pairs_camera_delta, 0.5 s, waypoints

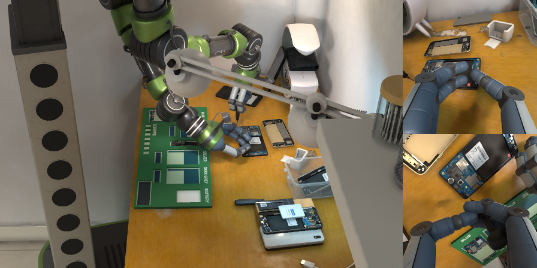R 110 -66 1792, -16 91 38, -44 28 -85, 0, tips 0 3 125, 12 1 129, -12 4 128. L 119 27 1697, 82 20 54, 20 79 -58, 3, tips 0 10 145, 12 -11 147, -12 -10 146. Base. Camera 1054, 0 -81 -58

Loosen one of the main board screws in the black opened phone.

R: position x=-1 y=+4 z=+3 grip=+1 thumb thumb_x=+0 thumb_y=+15 thumb_z=-13 index index_x=+0 index_y=-16 index_z=-10 middle middle_x=+0 middle_y=-11 middle_z=-7 | L: position x=+0 y=+11 z=+7 rotation rx=+0.1 ry=-0.5 rz=-0.5 grip=+1 thumb thumb_x=+0 thumb_y=+2 thumb_z=+1 index index_x=+0 index_y=+0 index_z=+0 middle middle_x=+0 middle_y=+0 middle_z=+0 | base forward=+0 left=+0 turn_left=+0.0
